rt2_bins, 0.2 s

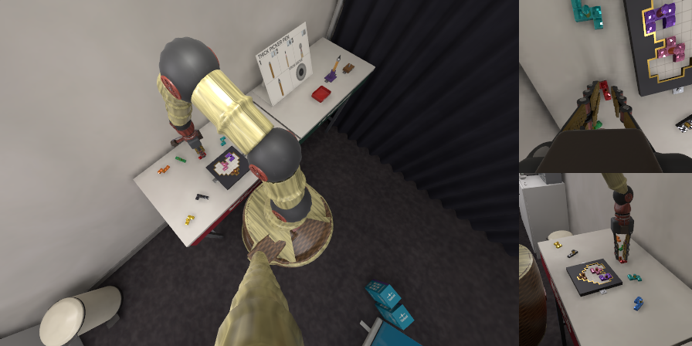R 571 72 38, 0 0 -100, -98 20 0, 24. Camera 20 154 892, 26 -25 -93, -69 -73 0

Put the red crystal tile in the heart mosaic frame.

0 128 128 124 128 128 129 208
